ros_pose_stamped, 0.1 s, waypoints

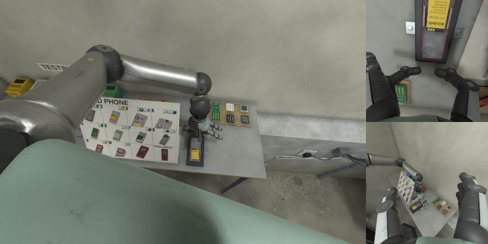R 400 -291 553, 42 90 -15, 91 -42 2, 126, tips 0 -75 145, 23 74 147, 0 74 147, -23 74 147. L 466 63 48, 1 -5 -100, -24 97 -5, 24, tips 0 23 129, 23 -101 130, 0 -19 130, -23 -101 130. Base. Head 19 60. Camera 117 20 753, 47 16 -87, 32 -95 0
right_pose: {position: {x: 0.4001, y: -0.2914, z: 0.5533}, orientation: {x: -0.636, y: -0.413, z: -0.552, w: 0.346}}
right_gripper: {position: 0.1261}
right_thumb: {thumb_x: 0.0000, thumb_y: -0.0753, thumb_z: 0.1451}
right_index: {index_x: 0.0230, index_y: 0.0736, index_z: 0.1467}
right_middle: {middle_x: 0.0000, middle_y: 0.0736, middle_z: 0.1467}
right_ring: {ring_x: -0.0230, ring_y: 0.0736, ring_z: 0.1467}
left_pose: {position: {x: 0.4659, y: 0.0626, z: 0.0479}, orientation: {x: -0.121, y: 0.992, z: -0.027, w: 0.002}}
left_gripper: {position: 0.0240}
left_thumb: {thumb_x: 0.0000, thumb_y: 0.0232, thumb_z: 0.1286}
left_index: {index_x: 0.0230, index_y: -0.1013, index_z: 0.1304}
left_middle: {middle_x: 0.0000, middle_y: -0.0185, middle_z: 0.1299}
left_ring: {ring_x: -0.0230, ring_y: -0.1014, ring_z: 0.1304}
base: {forward: 0.0000, left: 0.0000, turn_left: 0.000}
head: {pan: 0.330, tilt: 1.046}

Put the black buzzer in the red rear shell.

right_pose: {position: {x: 0.4001, y: -0.2918, z: 0.5532}, orientation: {x: -0.636, y: -0.414, z: -0.552, w: 0.346}}
left_pose: {position: {x: 0.5497, y: 0.1180, z: 0.0479}, orientation: {x: -0.112, y: 0.993, z: -0.023, w: -0.002}}
left_gripper: {position: 0.0220}
left_thumb: {thumb_x: 0.0000, thumb_y: 0.0217, thumb_z: 0.1286}
left_index: {index_x: 0.0230, index_y: -0.1030, index_z: 0.1287}
left_middle: {middle_x: 0.0000, middle_y: -0.0184, middle_z: 0.1304}
left_ring: {ring_x: -0.0230, ring_y: -0.1030, ring_z: 0.1287}
base: {forward: -0.0001, left: 0.0004, turn_left: 0.000}
head: {pan: 0.315, tilt: 1.032}
